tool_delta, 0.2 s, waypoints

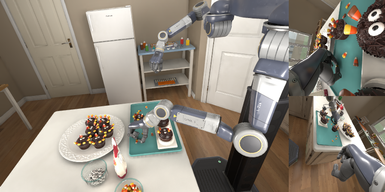R 56 427 1004, 0 100 0, -54 0 -84, 9, tips 18 30 107, 18 64 108, 6 43 74, -10 41 66, -22 39 60. L -93 572 532, -28 91 -31, 75 1 -66, 2, tips 18 -34 106, 18 -57 108, 6 -43 72, -10 -40 64, -21 -39 58. Base. Camera 575, -5 52 86, 100 10 0

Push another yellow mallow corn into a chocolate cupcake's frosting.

R500500500500501500501t500499500i500500501m500500500r500500500l500500500 L498500496500500500498t501497499i501504499m500500498r500500498l501500498 B500500500
